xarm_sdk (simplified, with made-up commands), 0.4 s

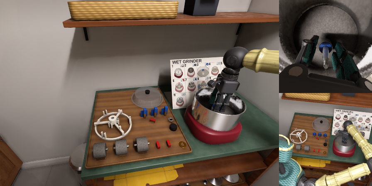R 704 -290 145, 0 0 -100, 100 3 0, 46. Base. Head 8 34. Camera 138 11 566, 82 11 -56, 14 -99 0
arm.set_servo_cartesian([704.2, -290.1, 144.7, 179.9, 0.0, 91.6])
arm.set_gripper_position(352)
base.move(0.0, 0.0, 0.0)
head.move(7.9, 34.2)

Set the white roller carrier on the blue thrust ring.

arm.set_servo_cartesian([704.5, -289.1, 151.3, 179.9, 0.2, 91.6])
head.move(7.8, 34.2)
